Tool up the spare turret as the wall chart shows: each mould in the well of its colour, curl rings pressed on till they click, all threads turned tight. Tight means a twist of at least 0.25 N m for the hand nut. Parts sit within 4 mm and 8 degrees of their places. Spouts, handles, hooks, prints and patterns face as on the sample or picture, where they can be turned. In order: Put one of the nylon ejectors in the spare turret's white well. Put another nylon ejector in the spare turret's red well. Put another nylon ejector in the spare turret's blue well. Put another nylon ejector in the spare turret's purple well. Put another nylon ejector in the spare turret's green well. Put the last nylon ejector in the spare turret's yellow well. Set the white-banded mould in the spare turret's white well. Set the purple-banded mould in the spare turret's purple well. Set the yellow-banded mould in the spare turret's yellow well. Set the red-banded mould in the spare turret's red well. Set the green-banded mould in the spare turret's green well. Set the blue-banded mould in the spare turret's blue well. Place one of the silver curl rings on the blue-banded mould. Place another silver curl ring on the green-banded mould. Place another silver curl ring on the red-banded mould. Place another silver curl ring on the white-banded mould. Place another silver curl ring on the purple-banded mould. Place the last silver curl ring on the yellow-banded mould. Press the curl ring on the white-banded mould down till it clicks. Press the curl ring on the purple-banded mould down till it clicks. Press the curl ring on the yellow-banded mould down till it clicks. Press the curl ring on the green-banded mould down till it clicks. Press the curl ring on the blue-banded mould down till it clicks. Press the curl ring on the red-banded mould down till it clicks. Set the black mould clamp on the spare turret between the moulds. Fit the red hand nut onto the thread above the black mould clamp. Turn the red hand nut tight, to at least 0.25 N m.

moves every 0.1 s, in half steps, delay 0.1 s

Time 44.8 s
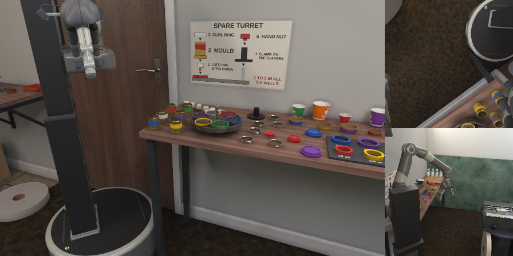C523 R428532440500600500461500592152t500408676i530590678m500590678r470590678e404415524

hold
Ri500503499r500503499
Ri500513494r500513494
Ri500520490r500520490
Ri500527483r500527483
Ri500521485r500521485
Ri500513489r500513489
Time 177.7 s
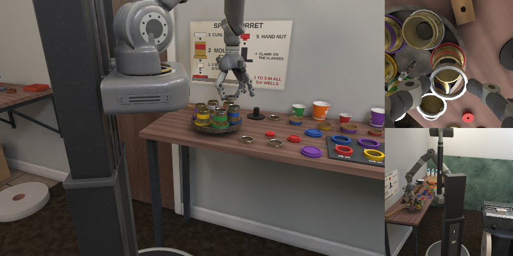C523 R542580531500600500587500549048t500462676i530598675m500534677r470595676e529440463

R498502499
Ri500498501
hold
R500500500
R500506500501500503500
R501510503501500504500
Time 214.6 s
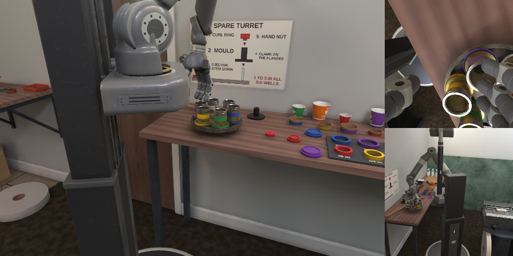C523 R500577520485598488575519563079t500447676i530552679m500550678r470553679e522435463

Rr500498499
Ri500499500
R501500490
R506500470
R511502446
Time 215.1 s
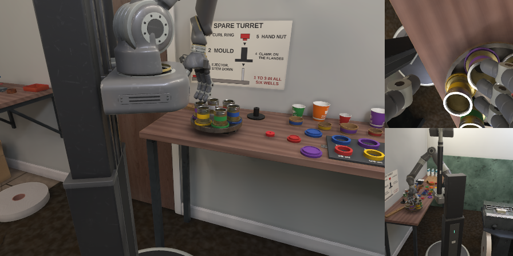C523 R500577518485598487575520563079t500447676i530551678m500550678r470550678e522435463

R513504422
R512506424
R507510450
R504516476
R501522492
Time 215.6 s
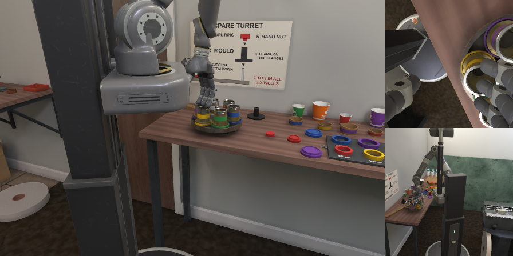C523 R503578502485598488575519563079t500447676i530551678m500550678r470550678e522430454

R500524500
R498530499
R496536499r500503502
R495534496i500505502r500505503
R493528495i500507503r500508504
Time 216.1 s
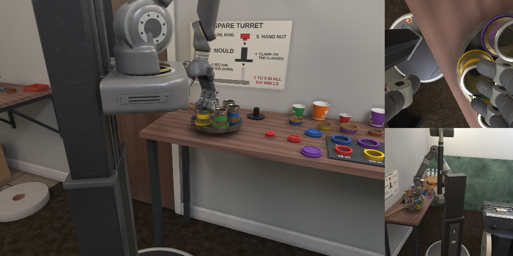C523 R504581503488599491576515563079t500447676i530545676m500550678r470545676e521430456

R492518493i500509503r500510504
R493500495i500510503r500511504e527516497
R495480496i500509503r500510503e519504483
R500474500i500507501r500508501e511498481
R500482500i500499499r500500499
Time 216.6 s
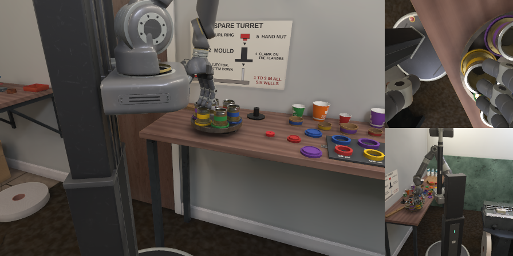C523 R503578502486598489575518563080t500447676i530555679m500550678r470555680e520429454

Ri500496499r500496499
Ri500496499r500495499
hold
R510500495
R527500489i500499500
